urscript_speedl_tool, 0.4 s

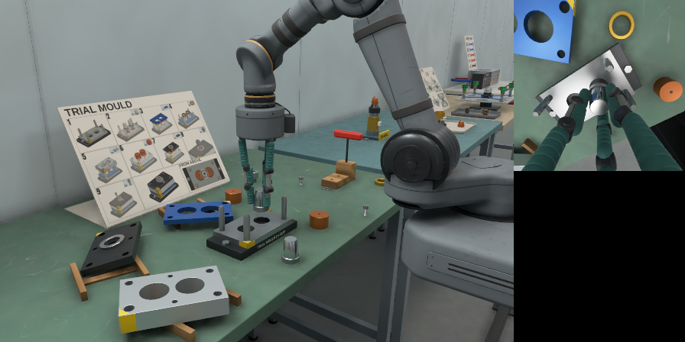R 8 327 854, 1 100 -1, 48 0 88, 29. Base. Camera 411, 0 30 95, 100 1 0

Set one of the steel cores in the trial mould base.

speedl(in_tool([-0.001, -0.004, 0.022, -0.01, 0.00, -0.01]), a=5)
rq_move(209)
set_base([0.000, 0.000, 0.000])
